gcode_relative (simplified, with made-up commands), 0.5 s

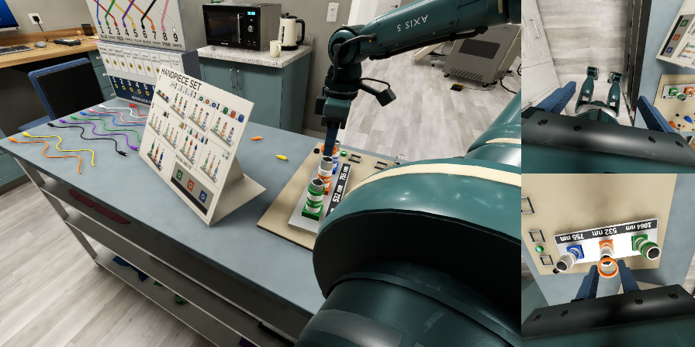R 298 -522 161, 0 0 -100, -38 93 0, 35. L 353 7 401, 0 0 -100, 0 -100 0, 110. Base. Head -47 38. Camera 88 -63 454, 54 -58 -62, -73 -68 0

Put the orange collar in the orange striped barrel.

T1 G91 G1 X0.0 Y-3.9 Z-14.1 A0.0 B0.0 C0.0 S29.8
